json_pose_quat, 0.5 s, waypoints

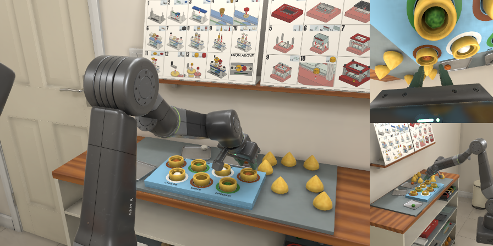R 627 -251 897, 56 -27 -78, 45 89 1, 34. Base. Camera -307 -278 1385, 91 22 -35, 22 -98 -4
{"arm": {"position": [0.627, -0.251, 0.897], "rotation": [0.323, 0.219, 0.918, -0.071], "gripper": 0.034}, "base": [0.000, 0.000, 0.000]}

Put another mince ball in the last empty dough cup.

{"arm": {"position": [0.739, -0.227, 0.882], "rotation": [0.238, 0.485, 0.830, -0.139]}}
